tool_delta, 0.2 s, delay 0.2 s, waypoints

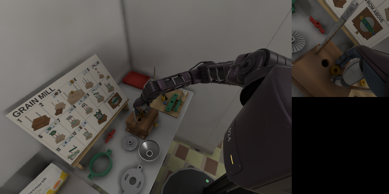R -49 643 463, 17 98 -6, -92 18 35, 30, tips 12 18 104, 20 61 105, 5 61 105, -8 34 53, -18 33 49. Base. Camera 742, -3 74 67, 100 4 0

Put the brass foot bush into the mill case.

R500500499501500500500t500500500i499500500m500499500r500500502l501500502 B499500500
